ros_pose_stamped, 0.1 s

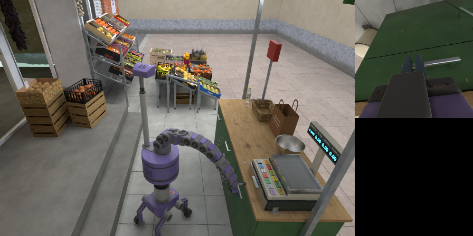R 198 -701 84, 24 -29 -93, 76 65 0, 14. Base. Camera -1038 -1128 1589, 64 56 -53, 66 -75 0
pose: {position: {x: 0.1981, y: -0.7006, z: 0.0842}, orientation: {x: 0.409, y: 0.892, z: -0.081, w: 0.174}}
gripper: {position: 0.0137}
base: {forward: 0.0000, left: 0.0000, turn_left: 0.000}

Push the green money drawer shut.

pose: {position: {x: 0.2043, y: -0.7078, z: 0.0852}, orientation: {x: 0.409, y: 0.892, z: -0.083, w: 0.176}}
base: {forward: -0.0001, left: 0.0003, turn_left: -0.001}
